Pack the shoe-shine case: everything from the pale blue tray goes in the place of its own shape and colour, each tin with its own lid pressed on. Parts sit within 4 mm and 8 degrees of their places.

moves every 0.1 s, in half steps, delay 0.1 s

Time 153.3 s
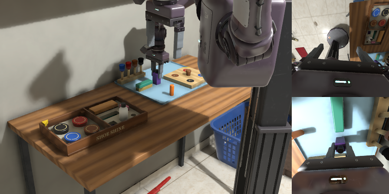C526 R515670657500600501429499570032e576558651 L513579487500600500444500583110e548510418

hold
R502496498
R502480498500498500496
R500456496
R499430488500500502500e533496490
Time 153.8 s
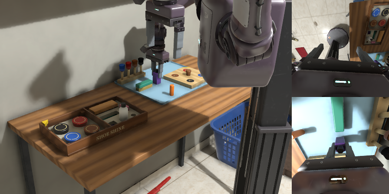C526 R515669657500600500428500570030e577558651 L513579487500600500444500583110e548510418

R494418475498500504500
R480434446496500506500
R464460417493502508500
R457476403491502509500
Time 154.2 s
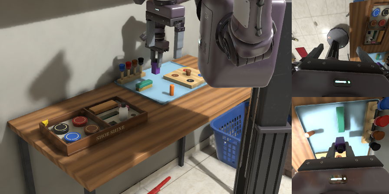C526 R512653648496600498429498570030e583557649 L514579487500600500444500583110e548510418

R457482399491502509500
R457482399493502508500
R461482399496502506500
R461482399
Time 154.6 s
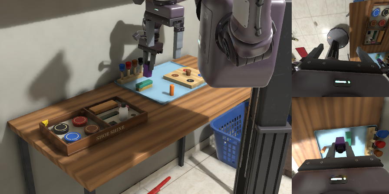C526 R502649626490599493430498571030e575560652 L513579487500600500444500583110e548510418

R459484399
R459484401498502500500
R461484401
R461484401
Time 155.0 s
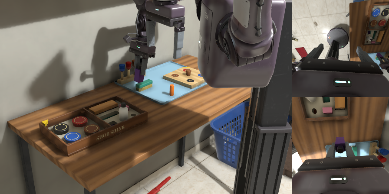C526 R492646604489599492431498572030e554565653 L513579487500600500444500583110e548510418

R461484401500502500500e377518479
R461484401e376508467
R461486399502502498500e371496453
R463488399502502494500e370482436
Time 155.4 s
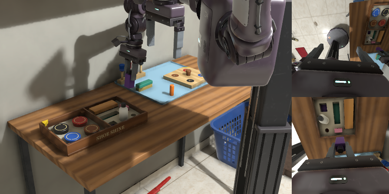C526 R483643582490599492432498573030e526567646 L513579487500600500444500583110e548510418

R463488401504502494500e377462421 Le496498500
R463492401507502492500e387448406
R465500405507500490500e401446395
R474530422505500492500e427456402
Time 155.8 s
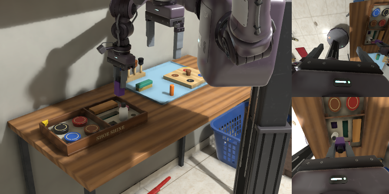C526 R474641560495600497433499574030e501557626 L513579487500600500444500583110e548510418

R482560445504500494500e446478416
R490570473e468506450
R498564494e485524481
R504542502
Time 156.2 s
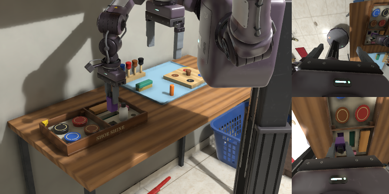C526 R470654549499600500433499574030e493556613 L513579487500600500444500583110e548510417

R504520502
R502508500
hold
hold
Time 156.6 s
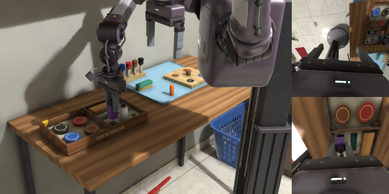C526 R470659550499600500433500574030e493558613 L513579487500600500444500583110e548510417

hold
hold
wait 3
R502498502
hold
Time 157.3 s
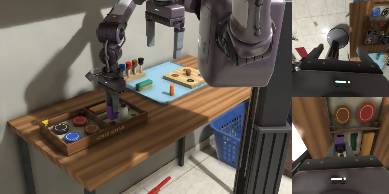C526 R470659550499600500433500574030e493558613 L513579487500600500444500583110e548510417

hold
hold
R504508500502502506500
R506516500501502514500
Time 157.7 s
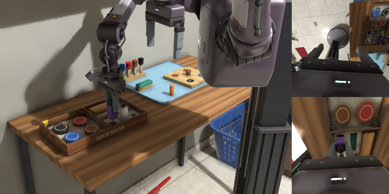C526 R470659550499600500433499574030e493558613 L513579487500600500444500583110e548510417

R506520500501500516500
R506518500501500516500
R504512500501500512500
R504506500499500508500
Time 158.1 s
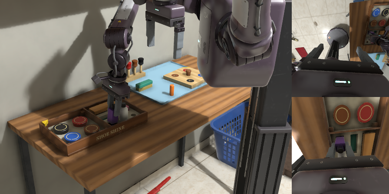C526 R471663550486599501434490574030e493561614 L513579487500600500444500583110e548510417

hold
hold
hold
R502502500
R502506500
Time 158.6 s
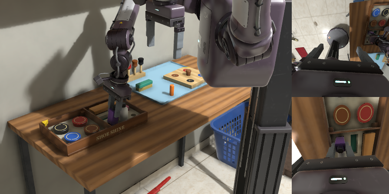C526 R471664550485599500434489574030e493561614 L513579487500600500444500583110e548510417

R504504500
R506500500500500498500
R504502500500500494500
R500506500501500490500
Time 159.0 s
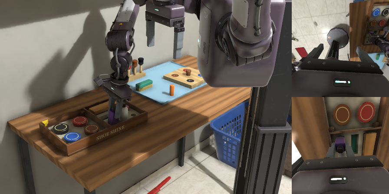C526 R472665550485599500434490574030e493562614 L513579487500600500444500583110e548510417

R496510500499500486500
R494512500499500482500
R496514500499500486500
R498514500498500494500
